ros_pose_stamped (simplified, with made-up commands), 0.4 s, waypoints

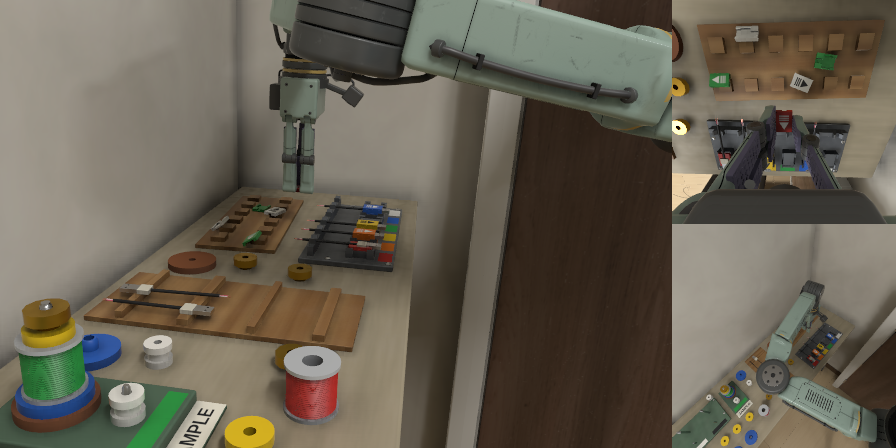R 707 -166 79, 2 0 -100, 17 -98 0, 20. Base. Camera 420 617 276, 27 -91 -30, -96 -29 4
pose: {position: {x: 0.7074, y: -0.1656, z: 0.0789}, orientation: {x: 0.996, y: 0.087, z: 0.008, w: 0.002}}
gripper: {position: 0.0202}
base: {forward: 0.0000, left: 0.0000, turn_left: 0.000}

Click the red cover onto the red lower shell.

pose: {position: {x: 0.6129, y: -0.0913, z: 0.0633}, orientation: {x: 0.997, y: 0.076, z: 0.000, w: 0.002}}
gripper: {position: 0.0107}
base: {forward: 0.0001, left: 0.0000, turn_left: 0.000}
